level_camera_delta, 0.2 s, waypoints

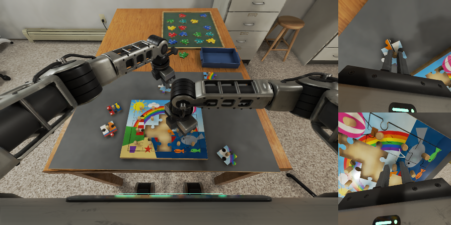R 34 473 226, 0 100 0, 58 0 -82, 26. L -14 479 468, 13 99 9, 58 0 -81, 13. Base. Head 0 57. Camera 514, 0 84 54, 100 0 0

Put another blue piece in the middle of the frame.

R500500500500500500504 L500500500500500500488 B500500500
